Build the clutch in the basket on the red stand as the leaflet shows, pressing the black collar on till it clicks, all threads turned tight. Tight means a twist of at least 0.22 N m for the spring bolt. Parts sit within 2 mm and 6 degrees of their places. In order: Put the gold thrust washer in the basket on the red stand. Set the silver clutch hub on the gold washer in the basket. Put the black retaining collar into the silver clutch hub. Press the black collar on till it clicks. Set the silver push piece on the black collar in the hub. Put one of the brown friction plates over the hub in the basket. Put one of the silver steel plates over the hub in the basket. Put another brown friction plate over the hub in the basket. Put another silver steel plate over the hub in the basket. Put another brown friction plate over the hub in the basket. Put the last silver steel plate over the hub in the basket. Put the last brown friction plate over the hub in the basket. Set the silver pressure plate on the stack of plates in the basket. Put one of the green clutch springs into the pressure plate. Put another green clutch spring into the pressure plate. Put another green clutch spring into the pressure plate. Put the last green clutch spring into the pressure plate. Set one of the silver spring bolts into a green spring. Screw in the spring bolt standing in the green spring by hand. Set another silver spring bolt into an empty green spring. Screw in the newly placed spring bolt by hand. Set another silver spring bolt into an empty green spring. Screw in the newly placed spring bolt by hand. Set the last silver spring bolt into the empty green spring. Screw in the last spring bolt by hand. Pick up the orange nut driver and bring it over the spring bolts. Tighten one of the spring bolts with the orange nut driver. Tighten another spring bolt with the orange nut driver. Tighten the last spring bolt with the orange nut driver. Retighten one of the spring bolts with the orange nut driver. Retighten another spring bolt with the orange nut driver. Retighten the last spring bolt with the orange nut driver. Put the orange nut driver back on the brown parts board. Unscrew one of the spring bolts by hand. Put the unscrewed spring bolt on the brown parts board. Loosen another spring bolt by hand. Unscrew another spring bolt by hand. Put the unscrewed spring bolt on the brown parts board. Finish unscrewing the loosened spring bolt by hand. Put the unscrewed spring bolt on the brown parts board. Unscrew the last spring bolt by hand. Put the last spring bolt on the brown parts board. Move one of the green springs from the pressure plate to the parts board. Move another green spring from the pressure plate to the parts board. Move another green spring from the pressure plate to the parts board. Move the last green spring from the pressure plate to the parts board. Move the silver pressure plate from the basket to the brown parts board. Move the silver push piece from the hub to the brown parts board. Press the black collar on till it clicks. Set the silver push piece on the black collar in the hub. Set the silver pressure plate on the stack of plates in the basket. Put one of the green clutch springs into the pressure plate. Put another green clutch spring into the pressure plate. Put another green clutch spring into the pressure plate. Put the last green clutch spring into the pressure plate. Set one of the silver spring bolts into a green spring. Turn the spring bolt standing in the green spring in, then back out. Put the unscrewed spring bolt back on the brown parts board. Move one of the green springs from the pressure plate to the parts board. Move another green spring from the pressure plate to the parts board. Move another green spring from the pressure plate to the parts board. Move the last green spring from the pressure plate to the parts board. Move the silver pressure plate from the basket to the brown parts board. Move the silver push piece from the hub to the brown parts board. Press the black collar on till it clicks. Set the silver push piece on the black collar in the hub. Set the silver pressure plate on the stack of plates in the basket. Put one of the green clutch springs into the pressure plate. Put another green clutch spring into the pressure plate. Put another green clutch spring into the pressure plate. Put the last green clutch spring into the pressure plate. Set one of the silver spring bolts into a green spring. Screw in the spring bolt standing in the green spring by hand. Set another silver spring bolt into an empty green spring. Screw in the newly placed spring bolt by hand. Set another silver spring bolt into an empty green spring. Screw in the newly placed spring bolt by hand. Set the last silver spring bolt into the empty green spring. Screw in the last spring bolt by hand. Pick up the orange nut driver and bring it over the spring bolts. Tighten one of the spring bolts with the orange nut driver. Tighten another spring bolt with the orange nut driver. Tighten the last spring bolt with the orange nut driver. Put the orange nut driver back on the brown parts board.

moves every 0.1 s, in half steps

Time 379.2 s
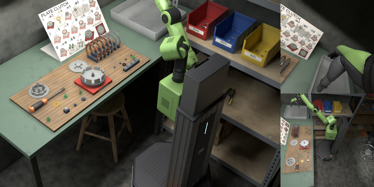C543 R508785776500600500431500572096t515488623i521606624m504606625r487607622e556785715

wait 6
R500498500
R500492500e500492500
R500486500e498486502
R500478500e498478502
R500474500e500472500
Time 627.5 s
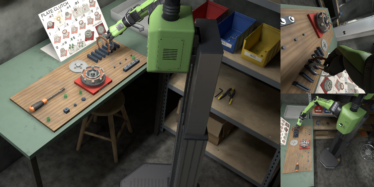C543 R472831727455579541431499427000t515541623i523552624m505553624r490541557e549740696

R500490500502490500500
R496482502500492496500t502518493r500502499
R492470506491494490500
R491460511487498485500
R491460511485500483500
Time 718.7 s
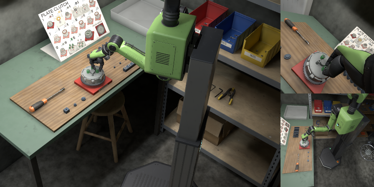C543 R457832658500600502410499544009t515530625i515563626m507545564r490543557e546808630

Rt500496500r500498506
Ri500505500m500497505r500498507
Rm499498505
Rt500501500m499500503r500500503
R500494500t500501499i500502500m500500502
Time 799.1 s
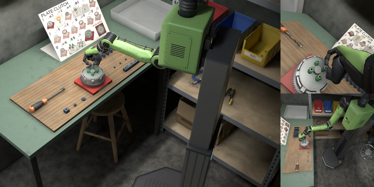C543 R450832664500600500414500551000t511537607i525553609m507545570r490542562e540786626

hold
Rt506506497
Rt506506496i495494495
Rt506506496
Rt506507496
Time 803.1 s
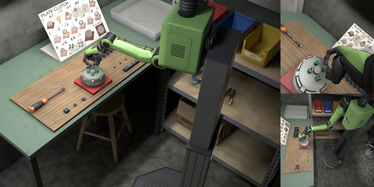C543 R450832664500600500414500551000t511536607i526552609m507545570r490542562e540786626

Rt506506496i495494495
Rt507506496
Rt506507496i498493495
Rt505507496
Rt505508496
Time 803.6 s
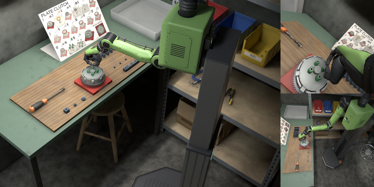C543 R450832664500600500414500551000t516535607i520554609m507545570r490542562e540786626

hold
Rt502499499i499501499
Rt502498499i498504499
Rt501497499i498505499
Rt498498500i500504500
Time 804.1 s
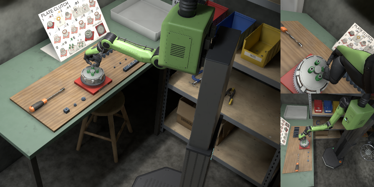C543 R450832664500600500414500551004t519533606i518558608m507545570r490542562e540786626

Rt495499500i505501500
Rt491501500i508498500
Rt491502500i507496500
Rt495503500i503495500
Rt501505500i499493499
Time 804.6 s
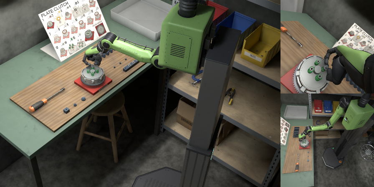C543 R450832664500600500414500551000t509535606i527555608m507545570r490542562e540786626

Rt505508498i495491497
Rt506508498i495492497
Rt506505498
Rt507505498i497494496
Rt507505497
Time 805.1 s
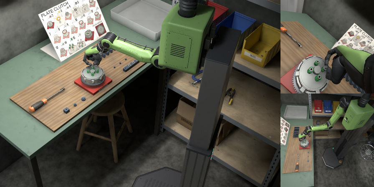C543 R450832664500600500414500551000t511537607i524553609m507545570r490542562e540786626

Rt507506497i496493495
Rt507506497
Rt508506496i497493495
Ri499494496
Rt507506496
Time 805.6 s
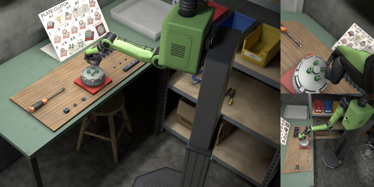C543 R450832665500600500414500551000t514536607i519553608m507545570r490542562e540786626

R500502496
Rt504498500i499503500
Rt504496500i499506500
Rt503496500i500506500
Rt497498500i503503500
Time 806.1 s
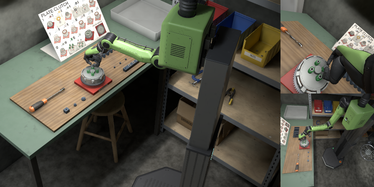C543 R450832664500600500414500551004t518532606i519559608m507545570r490542562e540786626

Rt492500500i507499500
Rt490502500i508497500
Rt493503500i505496500
Rt499504500i501495499
Rt504507498i496492497
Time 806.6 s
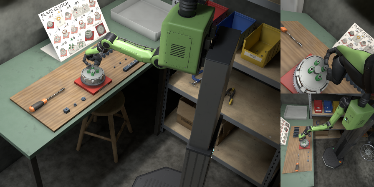C543 R450832664500600500414500551000t509536606i526554608m507545570r490542562e540786626

Rt507509497i495491496
Rt506505498
hold
Rt506505497
Rt506506497i495494496
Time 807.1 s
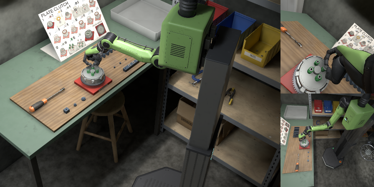C543 R450832664500600500414500551000t512536607i526552608m507545570r490542562e540786626

Rt507506497
hold
Rt506507496i498493496
Rt506507496
Rt505508496
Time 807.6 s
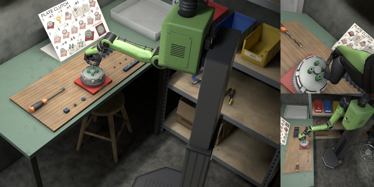C543 R450832664500600500414500551000t517535607i519554609m507545570r490542562e540786626

Rt502499499i499501499
Rt502498499i499504499
Ri499505499
Rt498498500i502504500
Rt494499500i506501500
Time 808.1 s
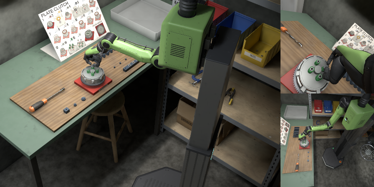C543 R450832664500600500414500551004t518533606i520559608m507545570r490542562e540786626

Rt490501500i508498500
Rt491502500i506496500
Rt496503500i502495500
Rt502506499i498493498
Rt506509498i495491497
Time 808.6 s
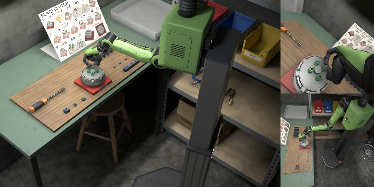C543 R450832664500600500414500551000t510537606i526553608m507545570r490542562e540786626

Rt507507499
Rt506505498
Rt507505497
Ri497493495
Rt507506497i496493495
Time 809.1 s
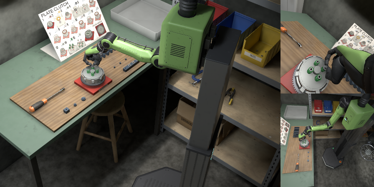C543 R450832665500600500414500551000t512536607i524553609m507545570r490542562e540786626

Rt507506496
Rt507507496i497493495
Rt506507496
hold
Rt502499499i499500499
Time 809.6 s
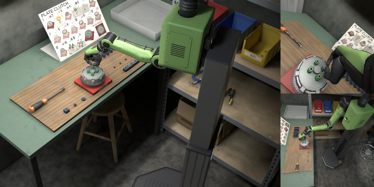C543 R450832664500600500414500551000t516535607i519554609m507545570r490542562e540786626

Rt502499499i499503499
Rt502497499i499505499
Rt500498500i501504500
R500500500t496499500i504502500
Rt492501500i508499500
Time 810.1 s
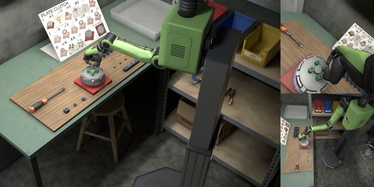C543 R450832664500600500414500551004t516533606i521559608m507545570r490542562e540786626

Rt491502500i508497500
Ri504496500
Rt499504500i499494499
Rt504507499i495491497
Rt506509498i495491496
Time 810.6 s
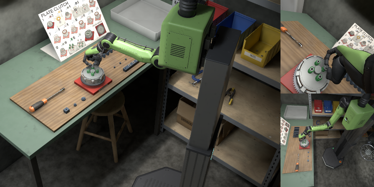C543 R450832664500600500414500551000t510537606i525553608m507545570r490542562e540786626

Rt506506499i496493497
Rt507506498
Rt507505497i496494495
Rt507506496
Rt507506496i496493495
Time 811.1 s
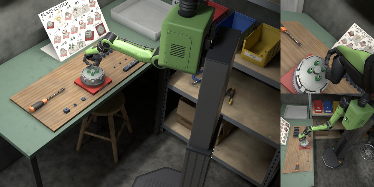C543 R450832664500600500414500551000t514535607i524553609m507545570r490542562e540786626

hold
Rt506507496
Ri498493496
hold
Rt502499499i498502499
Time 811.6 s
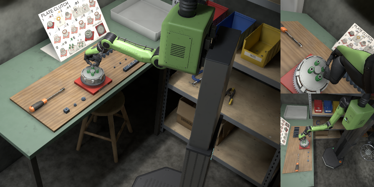C543 R450832664500600500414500551000t518535607i519554609m507545570r490542562e540786626

Rt502498499i499505499
Rt501497499
Rt497498500i502503500
Rt492500500i506499500
Rt490501501i508497500
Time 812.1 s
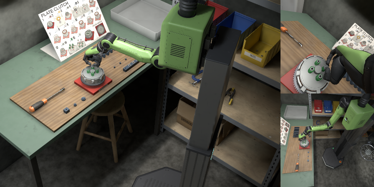C543 R450832664500600500414500551004t514533606i523558608m507545570r490542562e540786626

Rt492502501i506496500
Rt498504500i502495499
Rt503507498i497493497
Rt506509497i495491496
Rt506506498
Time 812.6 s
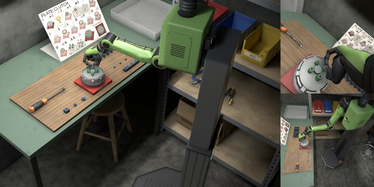C543 R450832664500600500414500551000t510537607i526552608m507545570r490542562e540786626

Rt506505498
Rt507505497
Ri495494496
Rt507506497
Rt507507496
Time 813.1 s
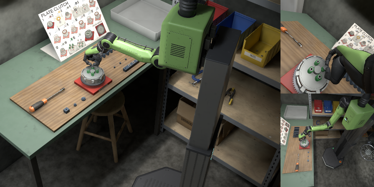C543 R450832664500600500414500551000t514535607i522554609m507545570r490542562e540786626

Rt506507496
Ri498493496
hold
Rt502499499i498501499
Rt502498499i499503499
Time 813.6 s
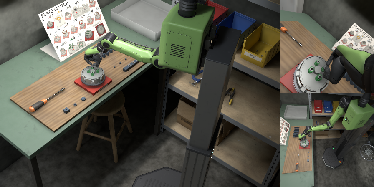C543 R450832664500600500414500551000t518534607i519555609m507545570r490542562e540786626

Rt502497499i500505499
Rt499498500i501504500
Rt494499500i505501500
Rt491501500i508498500
Rt491502500i507497500
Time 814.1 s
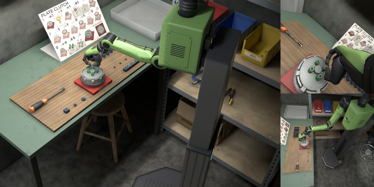C543 R450832664500600500414500551003t512533606i525558608m507545570r490542562e540786626

Rt495503500i503496499
Rt501505499i499493498
Rt505508498i495491497
Rt506508498i495491497
Rt506506499i496493497
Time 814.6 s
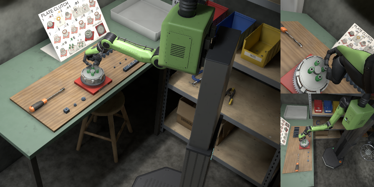C543 R450832664500600500414500551000t510536607i526552609m507545570r490542562e540786626

Ri496494496
Rt507506497
hold
Rt506506496i497493495
Rt506507496
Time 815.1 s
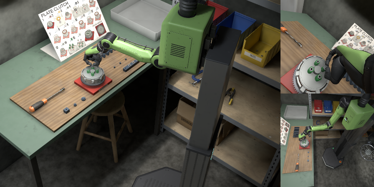C543 R450832664500600500414500551000t515535607i521554609m507545570r490542562e540786626

hold
Rt505508496
hold
Rt502499499i498502499
Rt502498499i498505499
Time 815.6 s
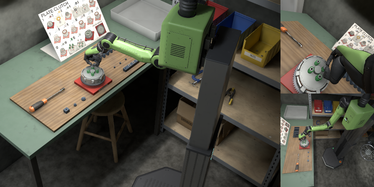C543 R450832664500600500414500551000t518535607i519555608m507545570r490542562e540786626

Rt501497499i499505499
Rt496498500i503503500
Rt492500500i507499500
Rt490502500i508497500
Ri505496500
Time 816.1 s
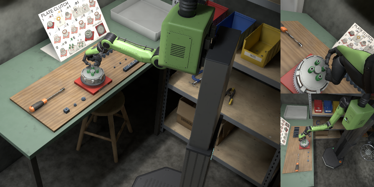C543 R450832664500600500414500551002t510534606i526557608m507545570r490542562e540786626

Rt499504499i501495499
Rt504507499i496492498
Rt507509498i495491497
Rt506506499
hold
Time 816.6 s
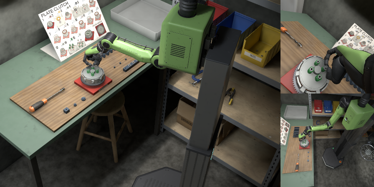C543 R450832664500600500414500551000t510537607i526553609m507545570r490542562e540786626

Rt507505497
Ri495494495
Rt508506496
hold
Rt506507496
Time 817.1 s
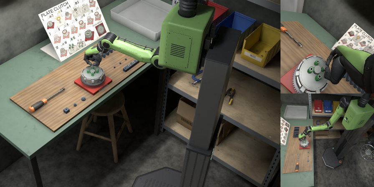C543 R450832664500600500414500551000t516535607i520554609m507545570r490542562e540786626

hold
Rt505508496i500493496
Rt502499499i498501499
Rt502498499i498504499
Rt501497499i499505499
